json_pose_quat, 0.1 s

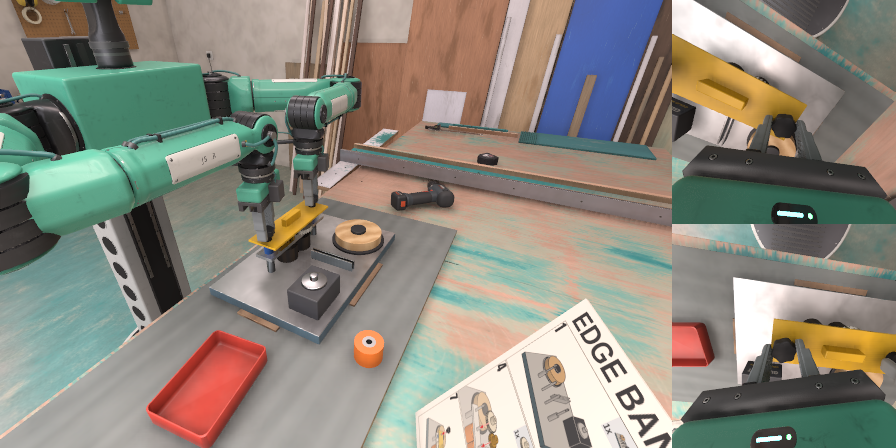R 473 -35 947, 1 0 -100, -30 95 0, 34. L 474 145 948, 0 1 -100, -30 95 1, 34. Base. Camera 891 -487 1317, -41 75 -51, 88 48 -1
{"right": {"position": [0.473, -0.035, 0.947], "rotation": [0.004, -0.154, 0.988, 0.001], "gripper": 0.034}, "left": {"position": [0.474, 0.145, 0.948], "rotation": [0.003, -0.153, 0.988, 0.003], "gripper": 0.034}, "base": [0.000, 0.000, 0.000]}

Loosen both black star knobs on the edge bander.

{"right": {"position": [0.472, -0.034, 0.947], "rotation": [0.003, -0.409, 0.913, -0.004], "gripper": 0.000}, "left": {"position": [0.472, 0.145, 0.948], "rotation": [0.002, -0.408, 0.913, -0.002], "gripper": 0.024}}
